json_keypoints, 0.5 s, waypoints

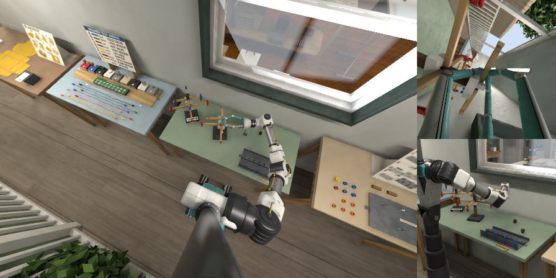R 541 118 270, -37 93 0, 4 1 100, 6, tips 0 -14 197, 4 6 197, -2 7 197. Base. Camera 39 16 1179, 35 15 -92, 39 -92 0
{"arm": {"points": [586.0, 6.8, 269.7, 540.8, 117.9, 256.9, 541.9, 118.3, 283.2], "thumb": [0.0, -13.7, 197.4], "index": [4.5, 6.4, 196.7], "middle": [-2.2, 6.8, 197.0]}, "base": [0.0, 0.0, 0.000]}

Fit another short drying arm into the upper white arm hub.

{"arm": {"points": [586.2, 7.2, 267.3, 540.0, 118.1, 229.7, 543.2, 119.1, 305.5], "thumb": [0.0, 21.8, 180.8], "index": [-34.4, -19.7, 170.8], "middle": [35.4, -20.9, 170.1]}, "base": [0.0, -0.1, 0.000]}
